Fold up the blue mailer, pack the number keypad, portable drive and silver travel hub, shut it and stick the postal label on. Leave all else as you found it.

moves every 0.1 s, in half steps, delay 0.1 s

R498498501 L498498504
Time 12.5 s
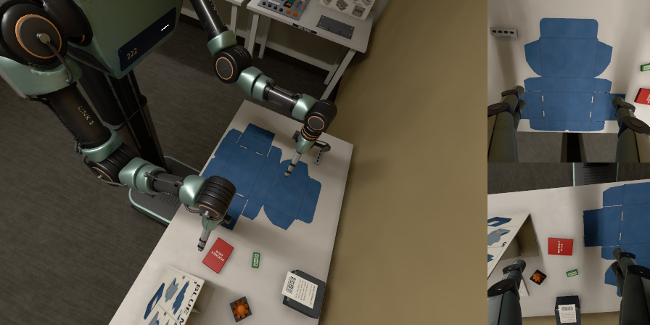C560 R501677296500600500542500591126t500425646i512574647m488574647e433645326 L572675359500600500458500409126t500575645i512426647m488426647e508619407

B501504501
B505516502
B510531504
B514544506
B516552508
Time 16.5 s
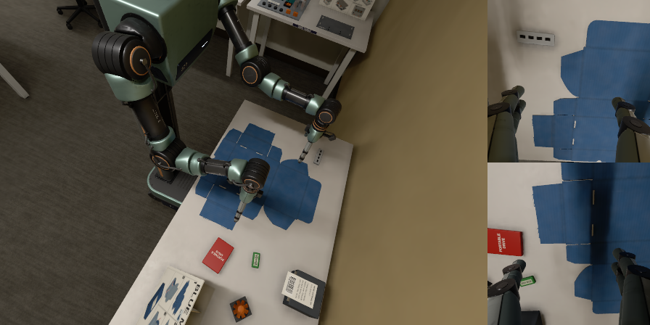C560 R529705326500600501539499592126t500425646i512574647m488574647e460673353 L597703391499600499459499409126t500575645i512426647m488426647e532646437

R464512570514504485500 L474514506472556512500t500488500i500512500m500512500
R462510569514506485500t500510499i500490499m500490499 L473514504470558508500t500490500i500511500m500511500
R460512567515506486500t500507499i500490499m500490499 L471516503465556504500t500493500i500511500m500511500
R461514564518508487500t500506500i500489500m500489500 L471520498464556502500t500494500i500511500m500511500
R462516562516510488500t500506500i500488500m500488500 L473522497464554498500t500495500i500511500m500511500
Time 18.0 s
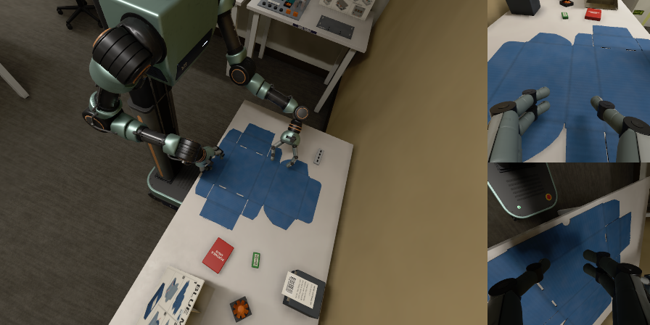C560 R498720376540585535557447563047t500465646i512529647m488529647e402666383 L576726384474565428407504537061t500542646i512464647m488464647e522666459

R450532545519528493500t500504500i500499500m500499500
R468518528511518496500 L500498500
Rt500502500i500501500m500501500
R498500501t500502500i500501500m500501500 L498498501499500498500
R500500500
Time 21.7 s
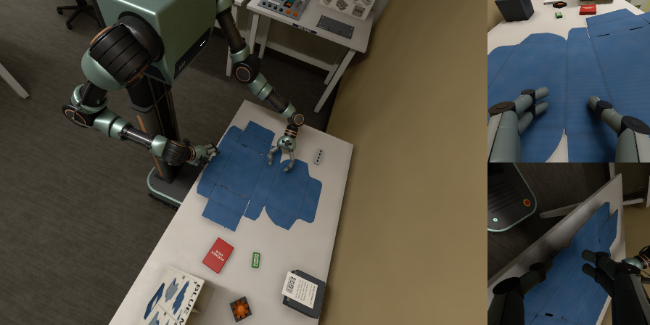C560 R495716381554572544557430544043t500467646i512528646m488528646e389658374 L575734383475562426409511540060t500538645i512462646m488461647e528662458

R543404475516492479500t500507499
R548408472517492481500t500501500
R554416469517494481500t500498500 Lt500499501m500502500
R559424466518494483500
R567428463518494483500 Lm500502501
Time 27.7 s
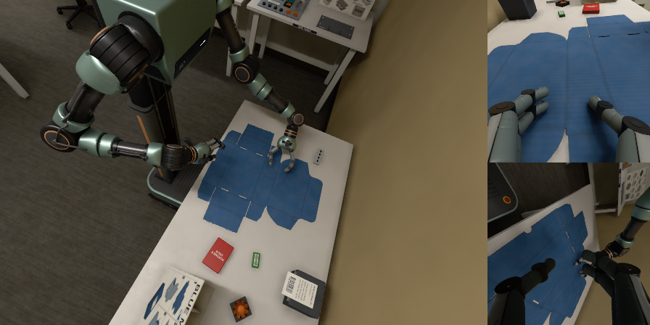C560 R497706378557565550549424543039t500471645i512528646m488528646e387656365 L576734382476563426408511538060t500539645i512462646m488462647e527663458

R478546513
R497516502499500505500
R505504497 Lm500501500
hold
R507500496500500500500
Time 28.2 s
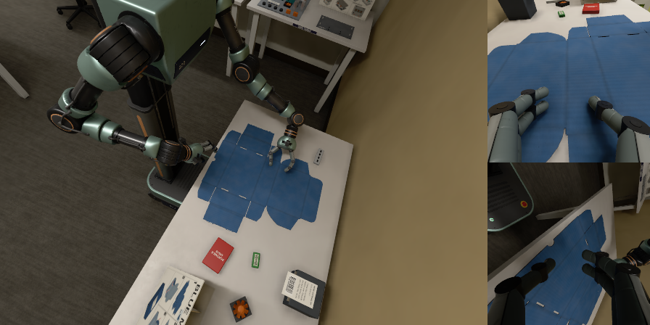C560 R492714381554571546554430546039t500471645i512528646m488528646e387656372 L576734382476563426408511538060t500539645i512462646m488462647e527663458

hold
R505504497
R502524496497500506500 L497536495503498494500
R501544497493502511500 L498538492505496493500t500496501
R502552496491502512500
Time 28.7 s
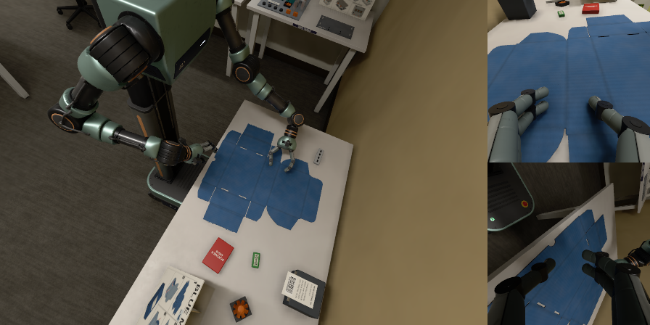C560 R492718380552573544556432547039t500471645i512528646m488528646e388657376 L576734382476563426408511539060t500540645i512462646m488462646e527662457

R503554494491502512500
R511556491 L496540493501496495500
R521554488498500504500 Lt500494501
R529532486
R531510486
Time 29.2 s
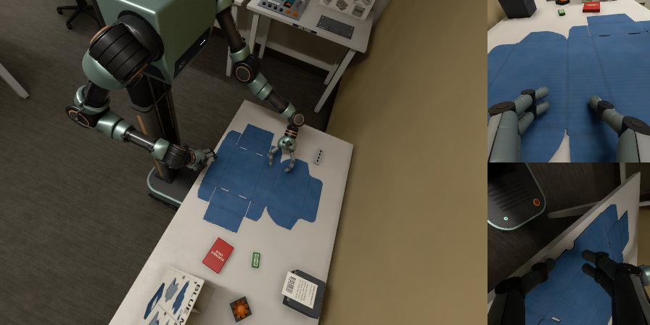C560 R493731379548579539561438550039t500472645i512528646m488528646e396663382 L576734382476564427408511539060t500540645i512462646m488463646e528662457

R523498489 Lm500499501
R517492493501500497500t500499501 Lt500495501
R513488495502500496500
R510482494504498495500 Lt500496501
R511462491505498493500 Lm500502501
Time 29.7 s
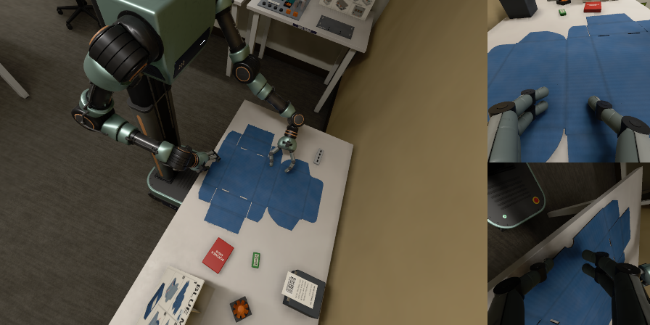C560 R495730378548578540561438550042t500468646i512528646m488528646e397663381 L576734382477564426408511538059t500538645i512462646m488461647e528662457

R512440488507496489500t500504499
R517420485511494484500 Lt500497501
R525406483515494482500t500505499
R536402479517494481500t500505499 Lm500503500
R543404475517492481500
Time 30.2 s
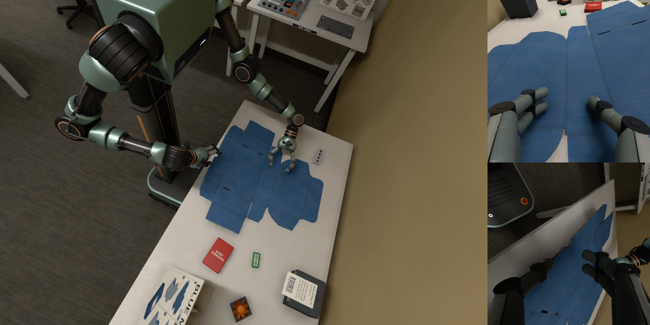C560 R498710376554568549551427545042t500469646i512528646m488528646e390658359 L576734382478564426408511537059t500538645i512462646m488461647e528662457

R553410471517492481500t500505499 Lt500498501
R561416469518494483500
R569420467518494483500
R577428465519494482500
R582438461519494482500 Lm500504500
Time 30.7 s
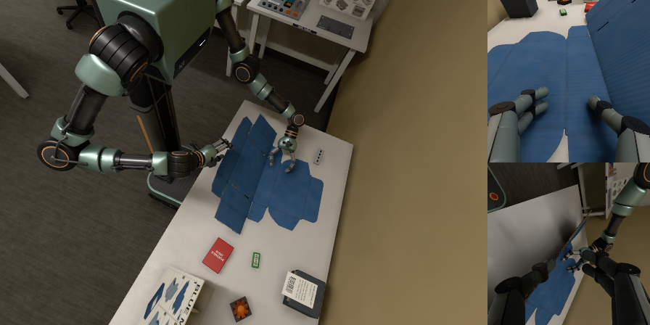C560 R509689370560553560538415537038t500472645i512528646m488528646e397653336 L576734381477564426408511537060t500538645i512462646m488461646e528662457

R582448461518494483500
R564466472513496486500t500500501 Lt500498502m500504501
R538486485
R491514508498502504500 L490542499
R450538525488504512500t500499500 Lt500498501
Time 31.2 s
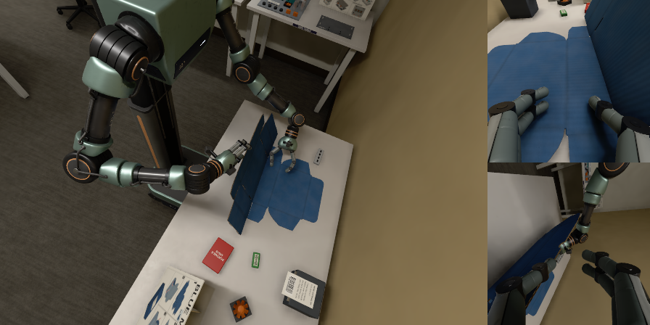C560 R524677363563538568525407528038t500473646i512528646m488528646e409659332 L577733381477564426408510537060t500539646i512462646m488462647e528662457

R433554532484506516500
R436564533484506516500
R444570531484506516500t500498500
R447576529484506516500
R452580526484506516500t500497501
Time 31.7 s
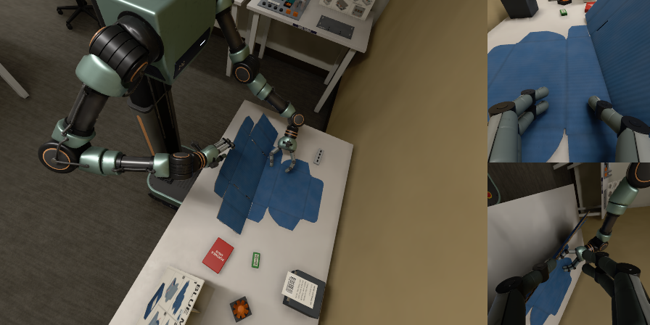C560 R507693371560555558539417539038t500473645i512528646m488528646e393654342 L576734381478564426408511537059t500539646i512462646m488462647e527662457

R454586525485506518500t500497501 Lt500499501m500504500
R454584525485506518500
R456578524487506517500t500500499
R475546512493502511500
Rt500501500
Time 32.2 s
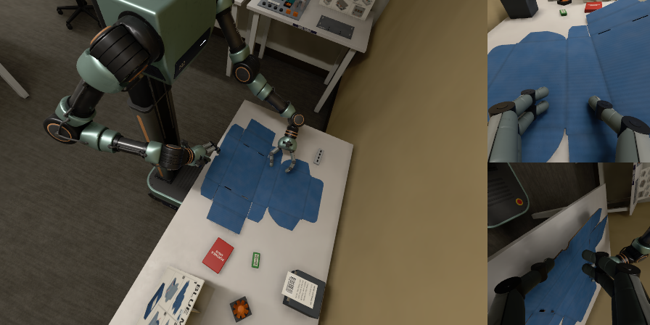C560 R493714378554570547553429546041t500470645i512528646m488528646e387656367 L577734381478564426408511537060t500539646i512462646m488462647e527662457

R504504495 Lt500499501
hold
R506504494 Lt500499501
R501512478504504495500 Lm500503500
R496522461508508490500
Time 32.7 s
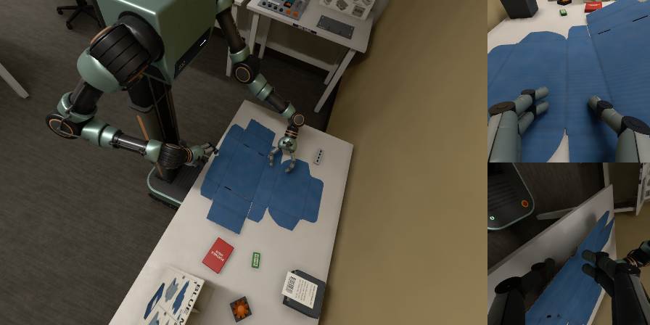C560 R493715378553570547553429546040t500471646i512528646m488528646e386655365 L577734381478564426408511537060t500539646i512462646m488462647e527662457

R490528450510510489500
R495526452510508489500
R514518469505506493500
R536510486502504496500 L490534499t500500501
R550504499 L487512501
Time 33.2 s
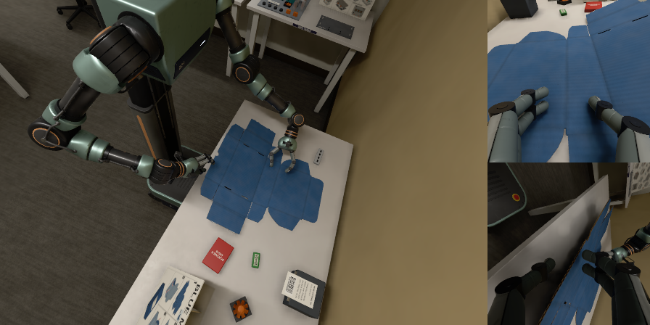C560 R491720368562562548549422538040t500471646i512528646m488528646e385651354 L576734381478564426408511538060t500539645i512462646m488462647e527662457

R550502503 L477486504500498496500m500504499
R533498504 L450474510486498499500
L424468517473496505500t500502500m500500499
L407476527469498507500t500501499m500498500
R496498505 L406478530471498506500m500497501
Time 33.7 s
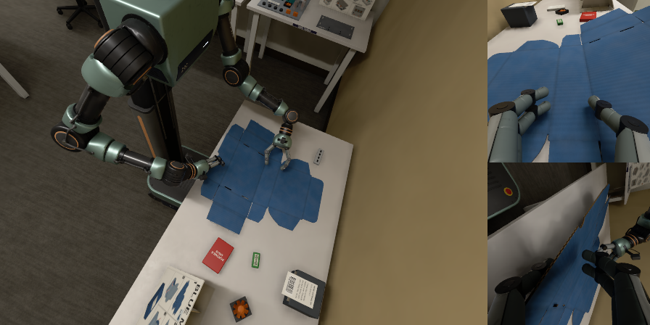C560 R501721368562562548550421537040t500471646i512528646m488528646e391659359 L568730383478557421407512535058t500539646i512462646m488465646e512671463

L412484528481498504500
R502504499 L421494528
R496516500502498499500 L446514518
R492528502501494497500 L471534510
R493534504501494497500 L487546505
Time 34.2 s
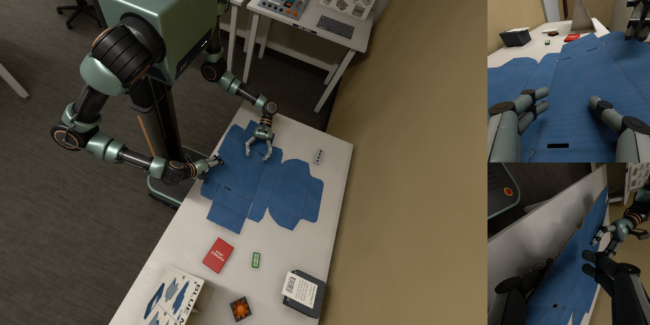C560 R500722368562561548549421537040t500471646i512528646m488528646e392659359 L546727390478546414406515532059t500539645i512462646m488462647e491677472

R495528507502494499500 L491546508500502500500
R495518519t500502499 L493534520t500503501
R497504534500500500500 L496522537502502499500t500505501
R496496549t500504499 L495518551503504498500
R495496559498502501500t500505499 L495516563t500507501
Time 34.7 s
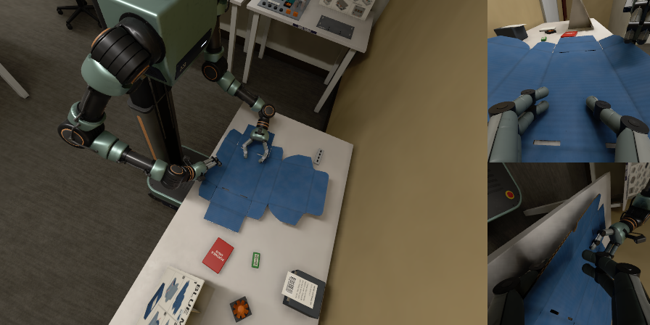C560 R499728372562559552546420538043t500468646i512528646m488528646e394661365 L544734392476544413406514532055t500535645i512462646m488462647e492677474

R495496563498504501500 L494516566502504496500t500508501
R495496563498504501500t500506499 L494516566502504496500t500509501
R495498563 L495514563502504496500t500509501
R497498558498502501500t500506499 L494514561502506496500t500510501
R497496550 L494514557t500511501
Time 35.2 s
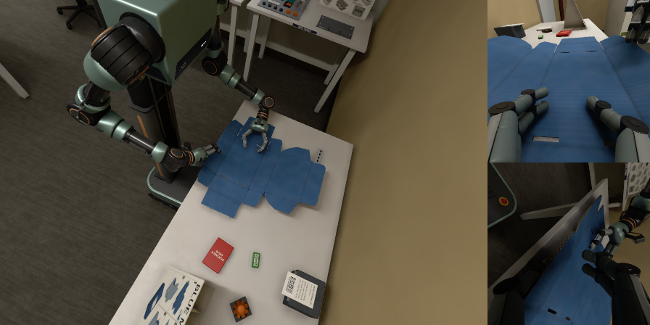C560 R497728390563560549547420537041t500470645i512528646m488528646e394659391 L544734409474543414407513535056t500535645i512462646m488462647e491677487

R499496542500502500500 L493514548504504495500
R501498525 L495514531t500512501
R501498509t500505499 Lt500512501
Lt500513501
Rt500506499 Lt500513501
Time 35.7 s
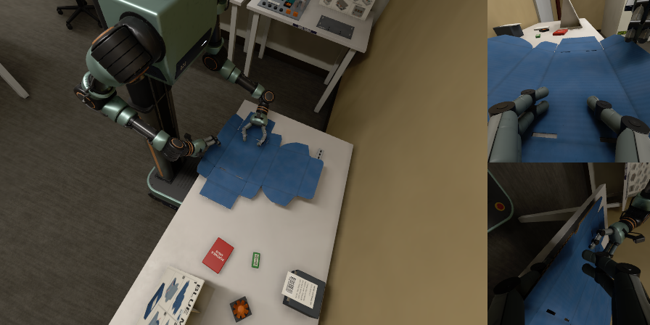C560 R496728398564560548548420536040t500470645i512528646m488528646e395657399 L543734416473544414408514536057t500536645i512462646m488462647e491677491

Lt500513501
Lt500513501
R507492496505506509500t500503500i500503500m500503500 L494518506t500514501
R517482493517518520500t500502500 L496522505
R525476488528526532500t500499500i500505500m500505500 L495524503t500514500
